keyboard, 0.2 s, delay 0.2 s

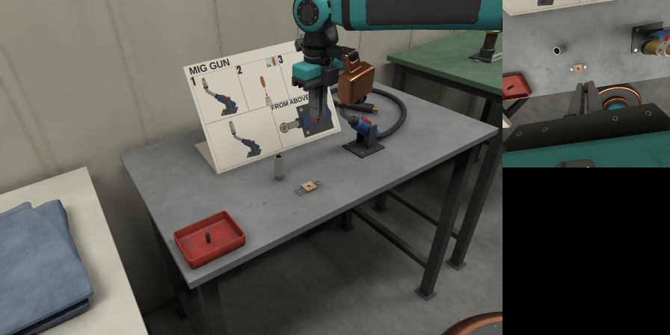R 121 379 759, 0 100 0, 83 0 55, 8. Camera 577, -5 57 82, 100 8 0

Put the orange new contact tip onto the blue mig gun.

> d21 r33 w27 e2 x8
